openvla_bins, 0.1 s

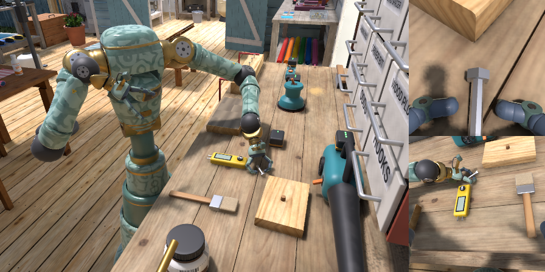R -156 -84 802, 83 48 30, -18 73 -66, 83, tips 0 -50 96, 0 49 97. L 183 122 955, 16 96 -24, -98 13 -17, 22, tips 0 17 84, 0 -16 84. Camera 607, -2 -85 -52

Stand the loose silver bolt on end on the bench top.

128 128 128 128 128 128 255 128 128 128 128 128 128 128 128 128 128 128 128 37 128 128 128 128 128 128
